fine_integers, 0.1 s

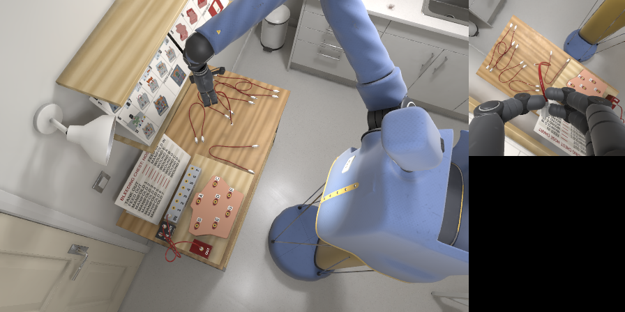R 741 -177 1374, -11 -8 -99, -53 85 -2, 1, tips 0 -14 157, 15 6 159, -15 13 161. Base. Camera 389 439 2438, 14 -35 -93, -93 -37 0
74078,-17710,137367,8209,-28985,785,96,0,-1388,15718,1517,586,15947,-1517,1328,16073,0,0,0

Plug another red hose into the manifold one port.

73246,-13830,138324,6703,-29522,777,0,0,-372,15150,1517,-103,15470,-1517,220,15494,-8,9,-1
